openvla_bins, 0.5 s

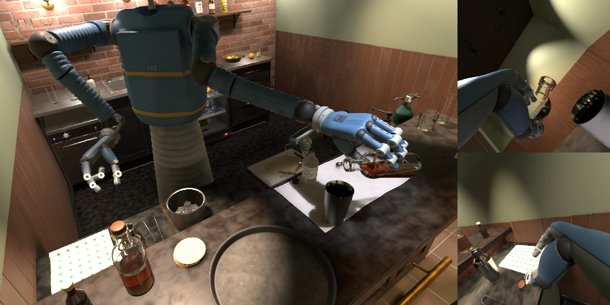R -518 132 1158, 44 88 -16, -78 29 -55, 32, tips 26 35 198, 28 115 200, 11 70 120, -19 65 106. L 473 36 846, 67 74 -5, -19 24 95, 69, tips 27 -27 198, 37 -121 200, 8 -123 199, -22 -115 194. Camera 1778, -6 -84 -54

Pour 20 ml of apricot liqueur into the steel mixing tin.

128 129 128 128 128 128 52 128 128 128 128 128 128 128 128 128 128 128 128 89 118 105 114 88 186 91 128 128 128 128 128 128 128 128 128 128 128 128
